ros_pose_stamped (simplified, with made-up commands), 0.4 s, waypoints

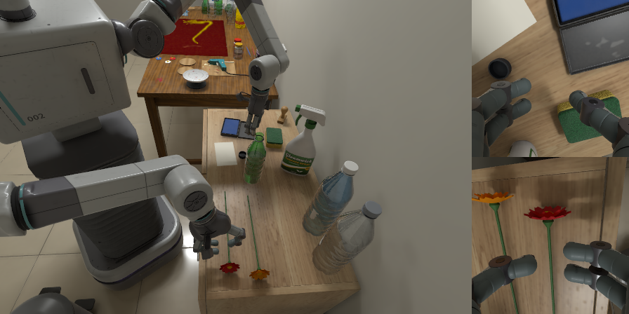R 619 175 59, 24 22 -95, -50 -81 -31, 23, tips 0 -21 129, 12 19 131, -12 20 131. L 323 532 87, 0 0 -100, -44 90 0, 38, tips 0 28 145, 12 -27 147, -12 -27 146. Camera 813 11 658, -52 46 -72, 61 79 7
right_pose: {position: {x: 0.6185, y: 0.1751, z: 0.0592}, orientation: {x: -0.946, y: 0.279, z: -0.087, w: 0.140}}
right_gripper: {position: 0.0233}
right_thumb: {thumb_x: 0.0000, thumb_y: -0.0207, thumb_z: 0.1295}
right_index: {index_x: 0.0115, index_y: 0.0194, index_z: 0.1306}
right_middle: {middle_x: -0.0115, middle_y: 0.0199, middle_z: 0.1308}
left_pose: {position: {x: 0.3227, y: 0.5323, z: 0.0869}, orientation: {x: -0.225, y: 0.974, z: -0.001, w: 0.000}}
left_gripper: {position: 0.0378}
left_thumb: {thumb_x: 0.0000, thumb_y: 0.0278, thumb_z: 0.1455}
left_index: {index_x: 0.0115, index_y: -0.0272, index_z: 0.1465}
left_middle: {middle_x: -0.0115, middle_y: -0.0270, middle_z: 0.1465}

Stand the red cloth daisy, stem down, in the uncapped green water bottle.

right_pose: {position: {x: 0.6271, y: 0.1836, z: 0.0236}, orientation: {x: -0.946, y: 0.279, z: -0.087, w: 0.140}}
right_gripper: {position: 0.0124}
right_thumb: {thumb_x: 0.0000, thumb_y: -0.0135, thumb_z: 0.1275}
right_index: {index_x: 0.0115, index_y: 0.0122, index_z: 0.1285}
right_middle: {middle_x: -0.0115, middle_y: 0.0126, middle_z: 0.1288}
left_pose: {position: {x: 0.3228, y: 0.5324, z: 0.0868}, orientation: {x: -0.225, y: 0.974, z: -0.001, w: 0.000}}
left_thumb: {thumb_x: 0.0000, thumb_y: 0.0279, thumb_z: 0.1454}
left_index: {index_x: 0.0115, index_y: -0.0271, index_z: 0.1465}
left_middle: {middle_x: -0.0115, middle_y: -0.0272, middle_z: 0.1464}
